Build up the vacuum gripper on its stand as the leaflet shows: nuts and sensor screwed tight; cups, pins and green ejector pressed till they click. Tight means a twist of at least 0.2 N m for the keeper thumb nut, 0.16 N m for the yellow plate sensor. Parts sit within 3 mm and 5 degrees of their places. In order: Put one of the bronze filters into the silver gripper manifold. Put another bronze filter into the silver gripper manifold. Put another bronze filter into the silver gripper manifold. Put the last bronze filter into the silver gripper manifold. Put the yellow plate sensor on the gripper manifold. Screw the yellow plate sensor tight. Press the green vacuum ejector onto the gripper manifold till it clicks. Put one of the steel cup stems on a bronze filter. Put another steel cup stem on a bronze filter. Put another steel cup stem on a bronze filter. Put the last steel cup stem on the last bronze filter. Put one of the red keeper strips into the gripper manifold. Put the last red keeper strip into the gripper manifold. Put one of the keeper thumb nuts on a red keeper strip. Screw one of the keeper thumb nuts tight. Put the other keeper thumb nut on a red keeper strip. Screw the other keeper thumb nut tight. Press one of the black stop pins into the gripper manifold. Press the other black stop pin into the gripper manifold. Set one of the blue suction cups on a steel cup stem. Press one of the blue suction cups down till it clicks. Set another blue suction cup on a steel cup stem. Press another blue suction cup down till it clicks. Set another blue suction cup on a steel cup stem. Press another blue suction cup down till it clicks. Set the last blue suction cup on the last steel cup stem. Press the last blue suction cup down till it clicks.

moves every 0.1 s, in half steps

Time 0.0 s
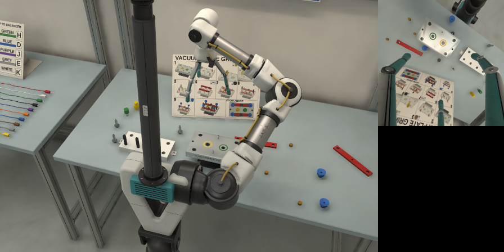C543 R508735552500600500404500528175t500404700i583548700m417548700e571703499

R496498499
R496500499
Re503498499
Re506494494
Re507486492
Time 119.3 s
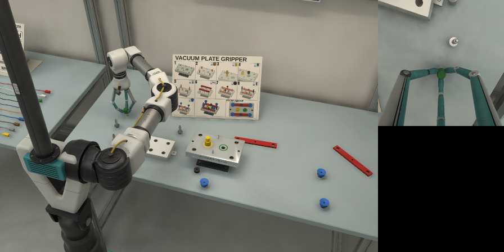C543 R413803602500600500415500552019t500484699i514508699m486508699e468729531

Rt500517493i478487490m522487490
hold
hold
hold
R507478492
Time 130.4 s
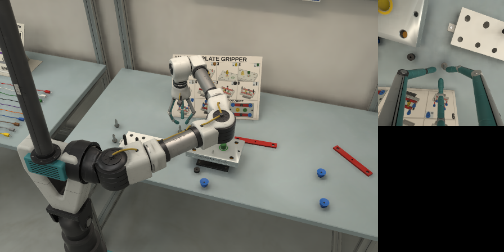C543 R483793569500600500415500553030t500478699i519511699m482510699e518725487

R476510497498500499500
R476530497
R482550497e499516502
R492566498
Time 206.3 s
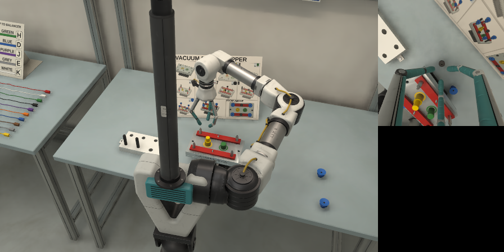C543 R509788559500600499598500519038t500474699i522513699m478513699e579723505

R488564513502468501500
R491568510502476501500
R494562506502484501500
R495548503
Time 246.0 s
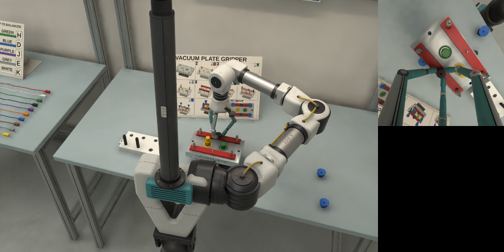C543 R522785538499600499401499489024t500480698i517509699m489514698e597720490

R498498499502360501500t500498500i503501500m497500500
R496498499502350501500i502501500e500504500
R496498499503346499500t500501500
R496498499501346498500t500499500i501501500m496501500
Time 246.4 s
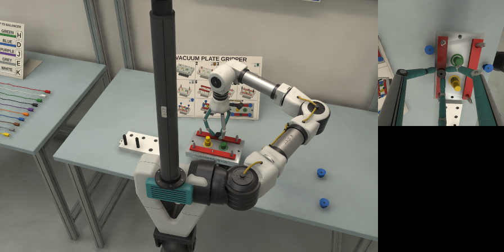C543 R522785538499600500437499422028t500479698i519510699m487514698e597721491

R496498499501344498500t500499501m495500501
R496498499500344500500t500498501i502502501m495499501
R498498499500344500500t500498501m496499501
R499498497500344500500m497499500
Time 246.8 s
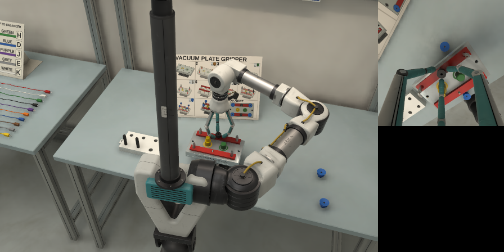C543 R522785538500600499515499401034t500476699i521512700m480513699e596722491

R497498497500344500500e503502497
R497498497500348500500t500503500i497499500m502498500
R497496497500366500500t500508500i495497500m507495500
R497498497500392500500t500505500m508495500
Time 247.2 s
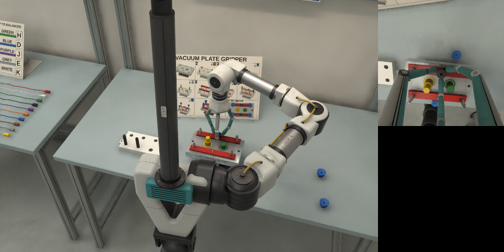C543 R522785538500600500575499434028t500480699i518511700m482511699e596722491

R498498499500432500500t500505500i495497500m504498500
R498498499500468500500t500505500i495497500m499501500
R500498500500502500500t500501500i499499500m501500500
R501498496500524500500t500508497i490493496m513493496
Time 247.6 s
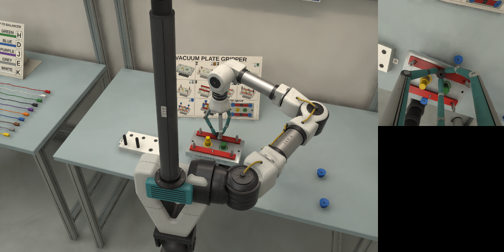C543 R522785538500600500590499456022t500483700i515509700m484509700e596722491

R502498494500538500500t500514494i482488492m521488492
R501498496500544500500t500516494i480488491
R499498496500546500500i481490492m517489493
R499496497500546500500t500518494i478489491m519487492
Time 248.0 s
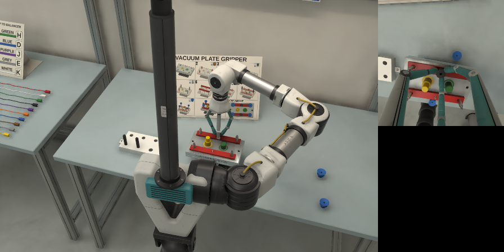C543 R522785537500600499578500437019t500484699i515506699m488509699e597723491

R499496497501546498500t500521492i475489489m520484490
R499496497501546498500t500523491i471488488m521481489
R501496498501546498500t500522492i470490488m520480489
R501496498500548500500m518478490
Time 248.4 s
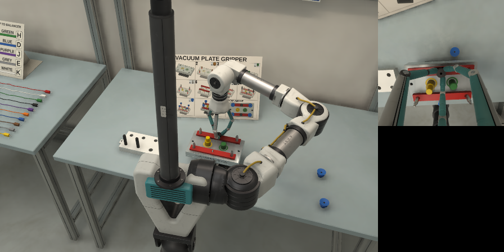C543 R522785537500600499561499421019t500484699i517504699m491511699e596723491

R501496498500548500500i469492488m516476490
R501496498500548500500i468494488m514475490
R501496498501548498500i467495488m512473490
R503496499501548498500t501522492i466497487m511471490e503492497
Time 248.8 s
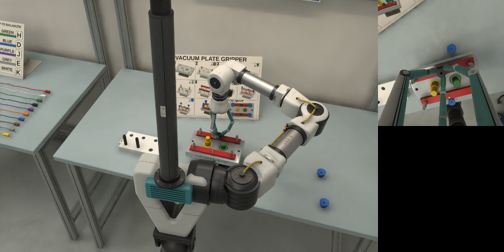C543 R522785537500600500540500408019t500484699i518502699m490509699e597723491

R503496499501550498500t501522492i465499488m511470490
R499496496500548500500t501522492m518476489
R495496494500548500500t501522492i469502489m520475488
R495496494500548500500t501522491i469504489m520473487
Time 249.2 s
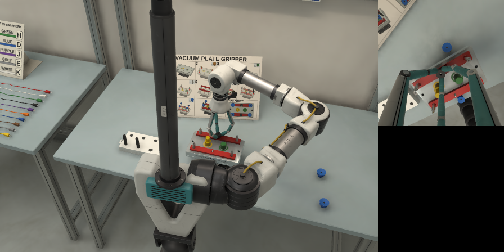C543 R522785538500600500516500401018t500485698i515499698m487510699e597722491

R495496494500548500500t501522492i468506489m519471487
R495496494500546500500t501521492i467507489m517469487
R495496494500534500500
hold
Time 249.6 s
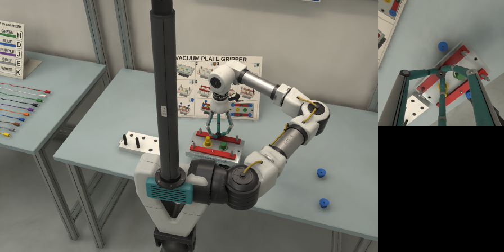C543 R522785538500600500497500400018t500485698i515498698m489512699e597721491

Rt501521493i467509489m517467487
R495496494498506499500t501521493
Rt501521492
Rt501521492
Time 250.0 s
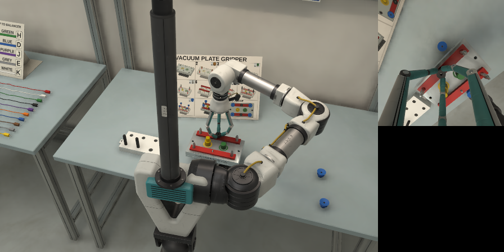C543 R522785538500600499493499400018t500485698i515498698m489512699e597721491

Rt501516495i476502492m517479491
R496496492500502500500t500505499i492501498m504491498
R496496492500500500500t500499500i500501500m499500500
Rt500499500i500502500m497500500
R497494495500502500500t500499499i500504500m497501500
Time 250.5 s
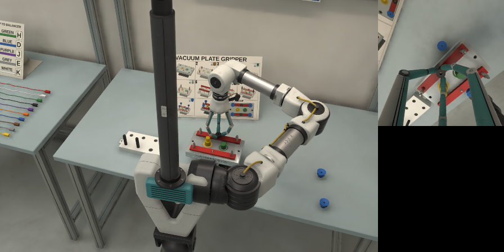C543 R522785537500600499493499400022t500482699i517496698m489513699e597721491

R496474492501500498500t500499499i500504500m497501500
R490452486501496498500i500504500
R475436467503482499500t500493500i507511500m492502500
R459434445503468499500t500492501i507512501m491501501
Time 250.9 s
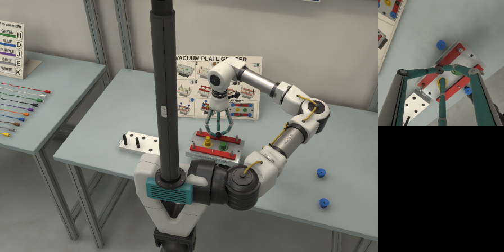C543 R522781536500600500494500400025t500480698i518501698m486514699e596719491

R447444429505458497500t500495501i505510501m492500500
R441456421505452497500t500499501i501505501m496499500
R440470418503450497500
R438482418503450497500e481482515
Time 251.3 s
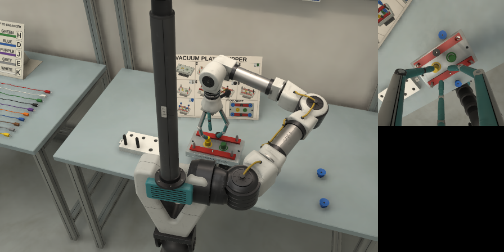C543 R513772525501600503519503402041t500473700i524513700m477514699e594715493

R438498416503448497500
R438512416503448497500
R440536416504450495500
R442560419504452495500
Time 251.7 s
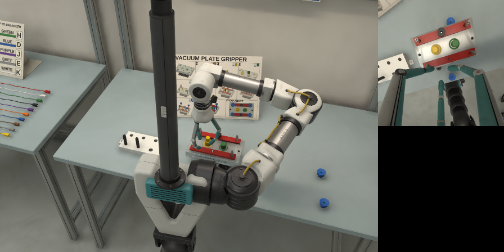C543 R504773512502600506545504411041t500473700i524513700m477514699e589713497

R447588427504456495500
R455610438501462496500
R465628451501472498500
R475634467500480500500
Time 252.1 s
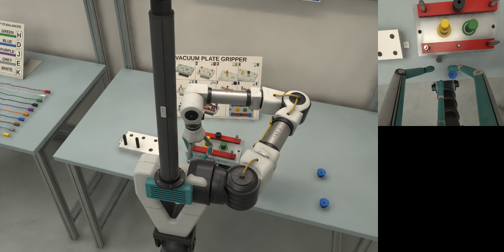C543 R497789502504600508563504422041t500473700i524513700m477514699e582721502

R484622478500488500500
R492600487e500556500
R496568492
R497538497
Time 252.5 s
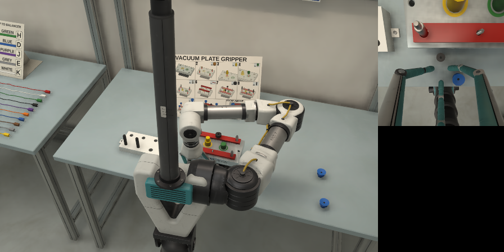C543 R495806500503600508567503426041t500473700i524513700m477514699e581731503

hold
hold
hold
hold
hold
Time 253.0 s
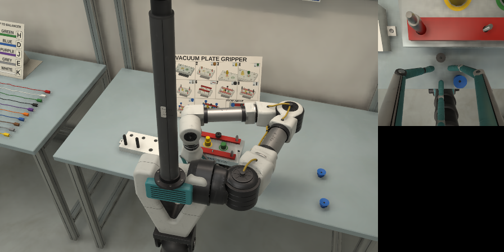C543 R495808500503600508567504426041t500473700i524513700m477514699e581732503

R502500513
R506502527502500501500
R511504539
R513506540
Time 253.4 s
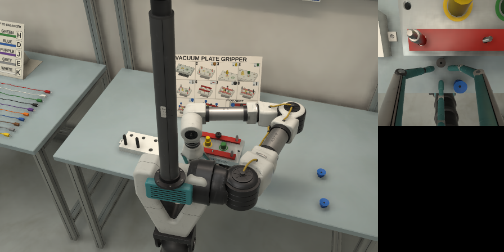C543 R496808503503600508567504426041t500473700i524513700m477514699e582732502

R507504530
hold
hold
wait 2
Rt500505500i495498500m504497500
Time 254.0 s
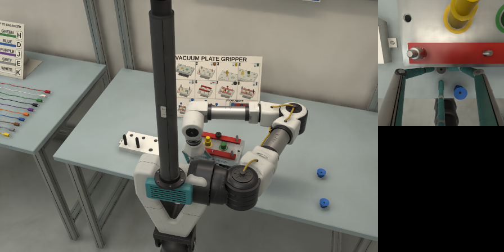C543 R497809507503600508567504426041t500473700i524513700m477514699e584732501

hold
Rt500505500i495498500m504498500
Rt500501500i499499500m501500500
Rt500505498i493496498m506497498
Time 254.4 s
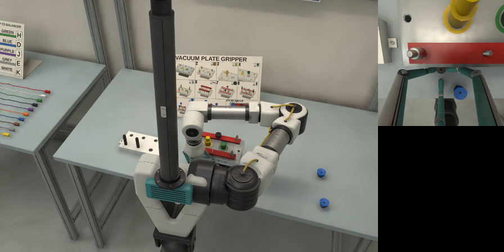C543 R498809507503600508567504426030t500479700i519511700m481511699e584732501

Rt500502500i498499500m501499500
Rt500502500i497498500m502499500
Rt500505499i495495498m504498499
hold
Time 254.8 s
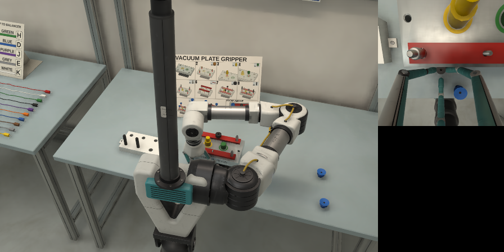C543 R497809507503600508567504426025t500481699i516510699m485509698e584732501

Rt500506499i494495498m504497499
Ri496495499
Rt500505499
Rt500503499i498494499m499501501
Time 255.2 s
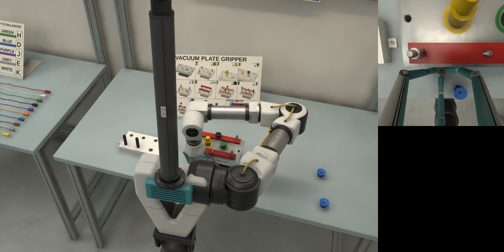C543 R497809507503600508567504426021t500482699i516511699m489506697e584732501

Rt500502499i498495499m497502501
Ri499495499m497502501
R497496497t500501500i499497500m497502501
R494494494
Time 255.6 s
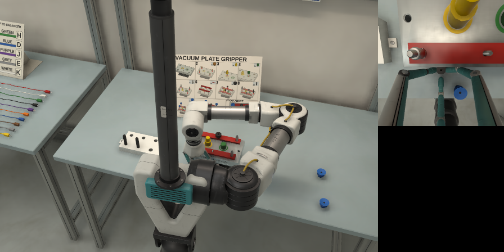C543 R497809507503600508567504426024t500481699i517510700m485508699e584732501

R485492487i499498499m498501500
R475494480
R469496473i499498499
R465498470
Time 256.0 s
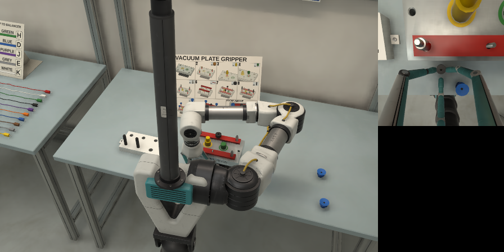C543 R495808505503600508567504426026t500481700i517510699m484509699e581732503

R471500472t500503499i497497499m501499500
R479502481i496496499m502499500
R487504488t500502500i498498500m501499500
Rt500499500i501500500m499501500
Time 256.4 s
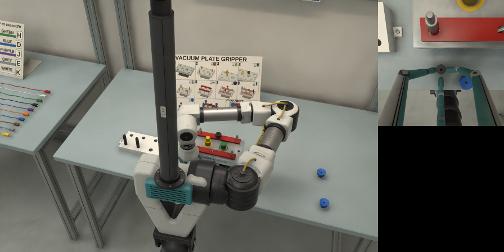C543 R491809501503600508567504426025t500481700i517510700m485509699e577733506

Rt500499500m498502500
Rt500498500i502501500m497502500
Rt500497500i502501500m497502500
Rt500497500i503502500m497501500
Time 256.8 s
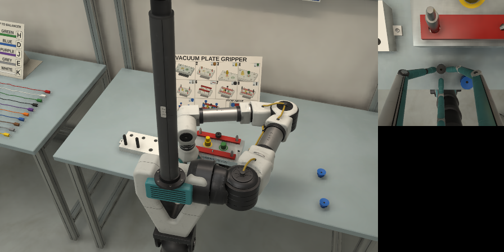C543 R491809501503600508567504426030t500478700i519511700m482511699e577733506

Rt500494500i504502500m495502500
hold
Ri502501500m497502501
hold
hold
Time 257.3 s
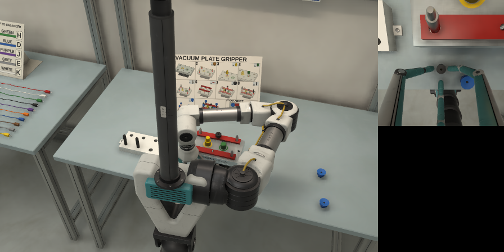C543 R491809501503600508567504426042t500472700i523514700m476514700e577733506

hold
R493490487
R492480479t500501500i500499500m501500500
R495458494493506502500
R504444520488510505500
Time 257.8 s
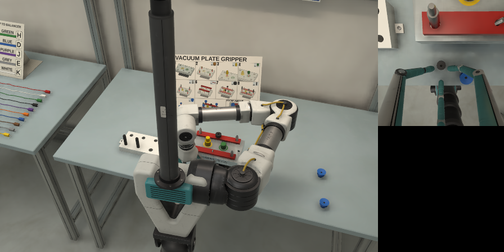C543 R491806499502600507566504425040t500473700i523513700m477514700e576732506

R509454537486512504500
R510474535488510505500
R505492523
hold
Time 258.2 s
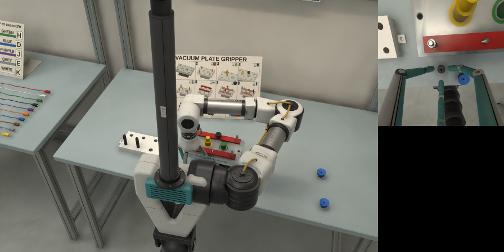C543 R492802504500600501562501422040t500473700i523513700m477514700e580731504

hold
hold
R498498499
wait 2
R501512498498500499500
R501526498
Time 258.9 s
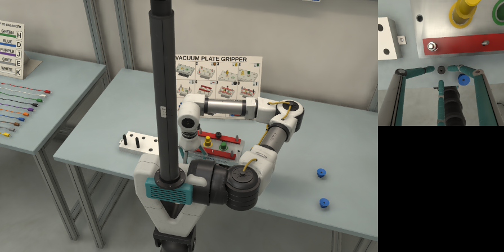C543 R492802505500600501562500421040t500473700i523513700m477514700e580731504

R501540498
R499544497t500503500i497499500m503498500
R497534497500498500500t500509500i492496500m507495500
Rt500504500i497499500m502498500
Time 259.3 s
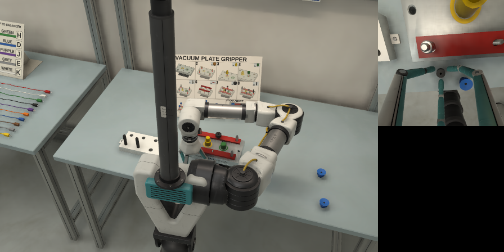C543 R493808504500600500562500421032t500477700i520511700m480511700e581735503

R498506499t500507498i491495497m509495497
R498500499500500500500t500503500i498499500m502499500
Rt500504500i497498500m503498500
R498498499500502500500t500503499i495497499m505497499
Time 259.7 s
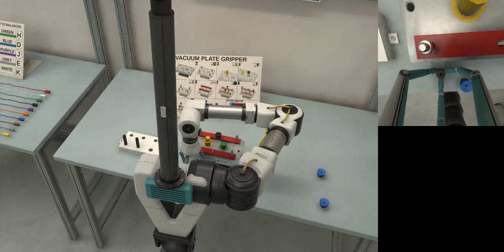C543 R493809505500600500562500422023t500482700i516509699m484509699e581735503

Rt500511495i484491493m516491493
Rt500519492i475486488m525485488
Rt500519493i475486489m525485489
hold
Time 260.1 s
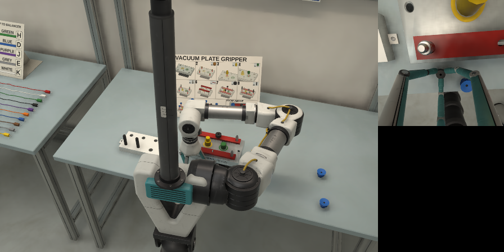C543 R493809505500600500562500421019t500484698i513508698m486508698e581735503

R497494497
R499474497i477485490
R500446500500496500500m524485489e507464498
R511412506500488500500
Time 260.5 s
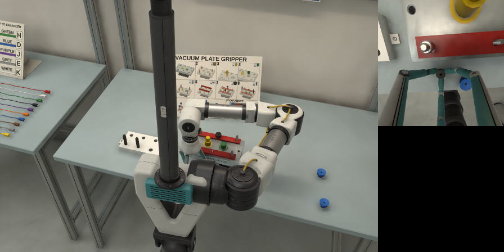C543 R493806504500600499562500422018t500484698i513509698m487508698e581734503

R522388511500478500500
R536382518500468500500
R545390523500458500500
R552408527500454500500
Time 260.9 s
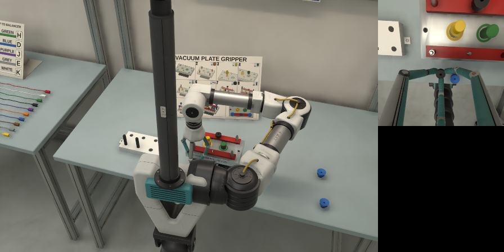C543 R497790507500600500573500431018t500484698i513509698m487508698e585724500

R554422528500450500500
R556438528501450498500
R556448530501450498500
R556462530501450498500
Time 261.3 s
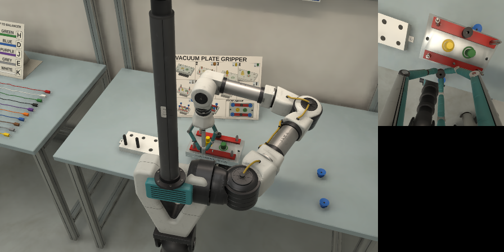C543 R505780511500600500587500450018t500484698i513509698m487508698e592720495

R554474529501450498500
R545496523501458498500i478484489
R533514517500468500500
R520520510500480500500
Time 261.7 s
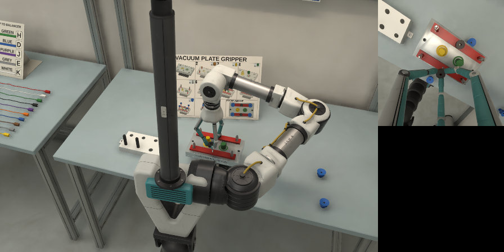C543 R514777516500600500597500475018t500484698i513508698m487508698e597721490

hold
hold
R498500499501498498500
Rt500518494i477485489m523484489
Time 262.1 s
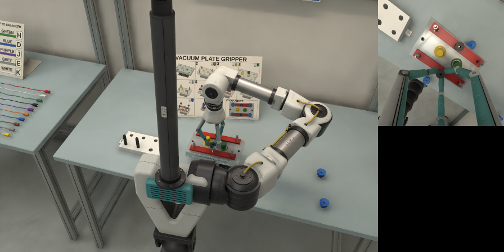C543 R516779517500600500598500479018t500484698i513508698m487508698e598722490

hold
hold
R497504497
R497508495
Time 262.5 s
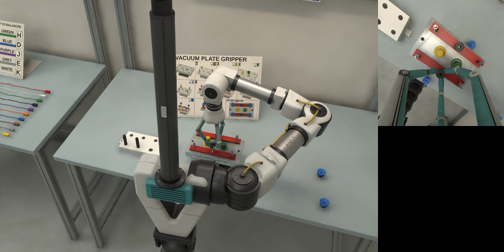C543 R516780517501600500598499480018t500484698i513508698m487508698e598722490

R497512495
R499514496
R499514497m523483489
R497516497
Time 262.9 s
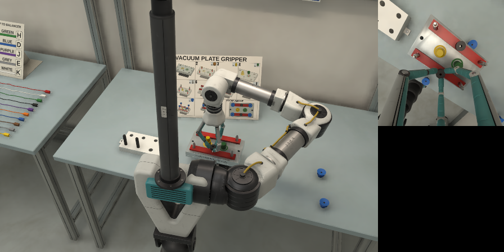C543 R516782516501600500598499479018t500484698i513508698m487508698e598723490

R496516499
R496514499
R498510499
hold
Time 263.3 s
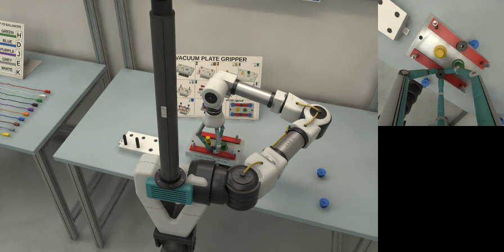C543 R516784516500600500598500480018t500484698i513508698m487508698e598725490

hold
R499502497500500500500
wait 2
R496500499500514500500
R496500499500530500500
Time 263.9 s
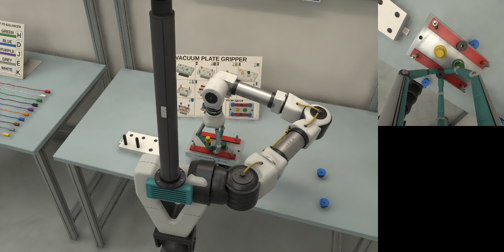C543 R516784516500600500598500478018t500483698i513508698m487508698e598725489

R496500501500554500500e508496494
R496500499500578500500
R496500499500608500500
R496500499500630500500t500518494m522482489
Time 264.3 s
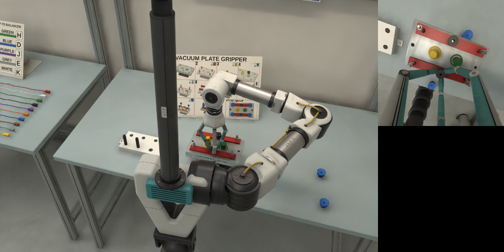C543 R516784516500600500588500452018t500484698i513508698m487508698e598724489

R496500501500646500500
R496500501500652500500e507486492
R497500501500656500500
R497500501500658500500
